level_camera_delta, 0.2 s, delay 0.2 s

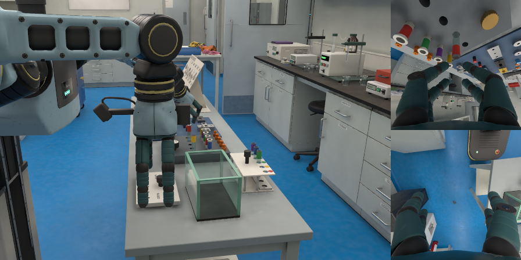R -61 261 533, 0 100 0, -6 0 100, 112, tips 19 -66 131, 19 66 131, -19 66 131, -19 -66 131. L -17 405 1377, 30 81 50, -85 0 52, 24, tips 19 20 131, 19 -20 131, -19 -20 131, -19 20 131. Base. Camera 540, 0 32 95, 100 0 0

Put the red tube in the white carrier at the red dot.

R500500500500500500500 L499502500501499500499t500500500i500500500m500500500r500500500
